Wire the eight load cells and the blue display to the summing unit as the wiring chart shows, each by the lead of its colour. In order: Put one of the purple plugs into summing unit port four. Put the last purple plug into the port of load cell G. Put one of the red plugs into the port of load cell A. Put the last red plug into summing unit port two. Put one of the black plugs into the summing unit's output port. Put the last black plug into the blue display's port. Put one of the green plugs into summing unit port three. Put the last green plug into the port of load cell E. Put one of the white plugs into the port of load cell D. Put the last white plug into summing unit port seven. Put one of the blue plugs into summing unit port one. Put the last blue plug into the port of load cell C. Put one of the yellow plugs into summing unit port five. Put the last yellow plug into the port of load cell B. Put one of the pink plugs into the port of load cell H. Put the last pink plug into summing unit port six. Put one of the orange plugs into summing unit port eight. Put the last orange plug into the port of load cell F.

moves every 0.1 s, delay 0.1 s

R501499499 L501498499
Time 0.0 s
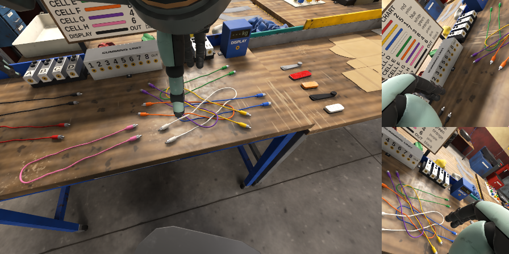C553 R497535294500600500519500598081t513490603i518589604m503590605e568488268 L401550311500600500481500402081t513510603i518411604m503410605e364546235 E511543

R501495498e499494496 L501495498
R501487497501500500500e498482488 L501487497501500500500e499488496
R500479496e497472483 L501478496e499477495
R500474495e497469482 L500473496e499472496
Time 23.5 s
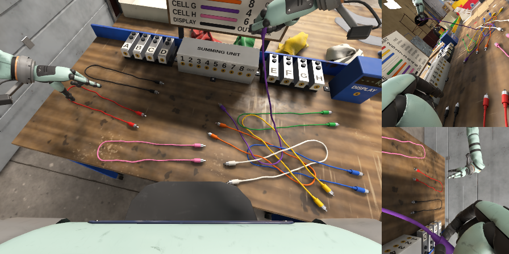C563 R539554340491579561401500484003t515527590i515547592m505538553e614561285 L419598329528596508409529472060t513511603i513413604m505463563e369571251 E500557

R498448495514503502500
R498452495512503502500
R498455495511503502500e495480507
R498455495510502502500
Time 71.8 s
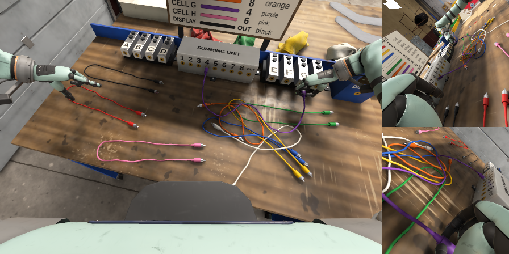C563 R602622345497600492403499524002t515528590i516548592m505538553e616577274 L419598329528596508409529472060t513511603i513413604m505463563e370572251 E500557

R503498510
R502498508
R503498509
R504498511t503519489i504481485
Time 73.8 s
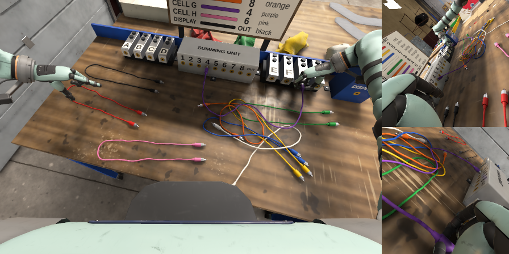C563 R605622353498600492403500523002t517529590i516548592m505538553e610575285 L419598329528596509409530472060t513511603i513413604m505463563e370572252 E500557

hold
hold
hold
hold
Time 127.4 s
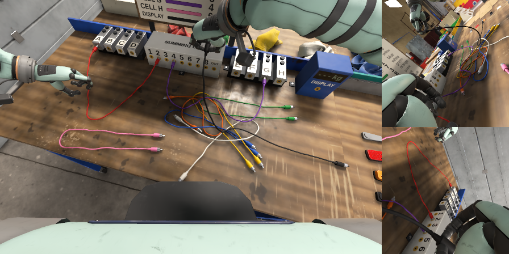C563 R510575342514592538406500534002t514528590i515548592m505537552e595546302 L419598329529595508409530472013t514479590i514442591m505464562e372577252 E500557

R507552510485497505500
R509550512485497505500
R510550513485497505500
R510549515486498505500
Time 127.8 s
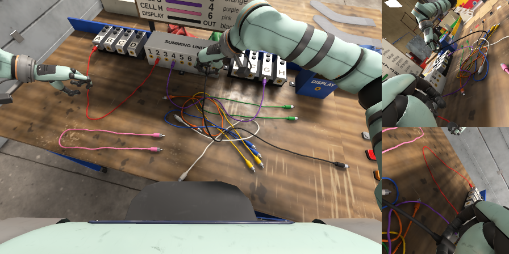C563 R513598347505599516404500528002t513528590i515548592m505537552e596562299 L419597329528595509409530472013t514479590i514442591m505464562e372577252 E500557

R510547515488498504500
R509536515492499502500
R506522515497500501500
R504510509
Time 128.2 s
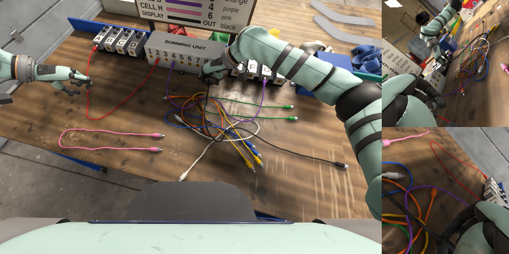C563 R516617353500600500404500526002t513528590i515548592m505537552e592572298 L419597329528595508409530472013t514479590i514442591m505464562e372577252 E500557

hold
hold
hold
hold
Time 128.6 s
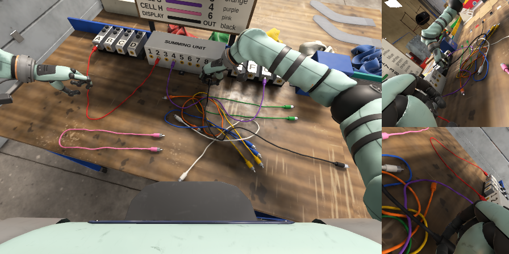C563 R517618355500600500404500526002t513528590i515548592m505537552e590574299 L419597329529595508409530472013t514479590i514442591m505464562e372577252 E500557

Rt504518489
R500498500
R500497501
hold
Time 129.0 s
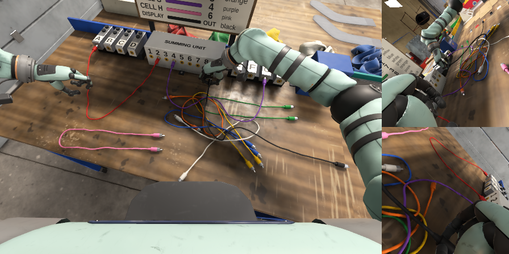C563 R516618355500600500404500526002t514528590i515548592m505537552e590574299 L419598329529595508409530472013t514479590i514442591m505464562e372577252 E500557

hold
hold
hold
hold
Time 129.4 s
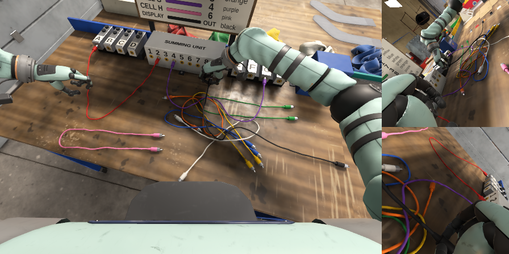C563 R516618355500600500404500526002t515528590i515548592m505537552e590574299 L419597329529595508409530472013t514479590i514442591m505464562e372577252 E500557

hold
hold
hold
hold
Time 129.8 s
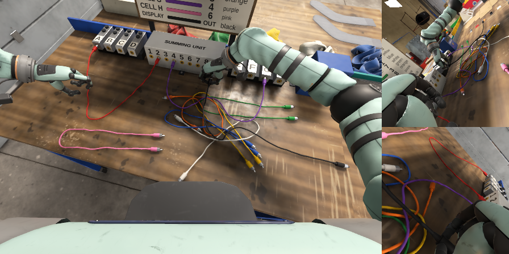C563 R516618355500600500404500526002t515528590i515548592m505537552e590574299 L419597329529595508409530472013t514479590i514442591m505464562e372577252 E500557

hold
hold
hold
R504503509499500500500
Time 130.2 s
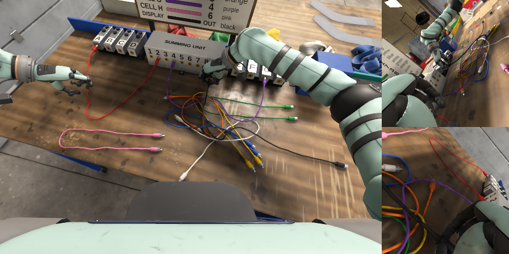C563 R516618355500600500404500526002t515528590i515548592m505537552e590574299 L419597329529595508409530472013t514479590i514442591m505464562e372577252 E500557

R507507520497500501500
R508507524497500501500
R508507523498500501500
R506504519499500500500
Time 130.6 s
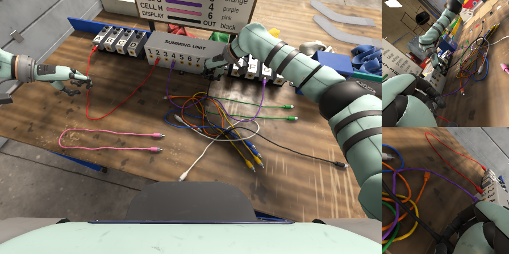C563 R519621364499600496404500526002t515528590i515548592m505537552e584574301 L419598329528595508409530472013t514479590i514442591m505464562e372577252 E500557

R505500514
R504498510
R504498508
R505499509
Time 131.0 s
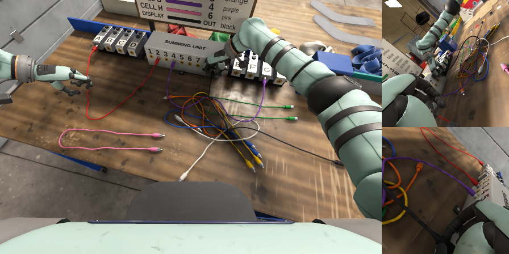C563 R521622370499600495403500526002t515528590i515548592m505537552e578573304 L419597329529595508409530472013t514479590i514442591m505464562e372577252 E500557

R506498510
R505498508
R505499506
hold
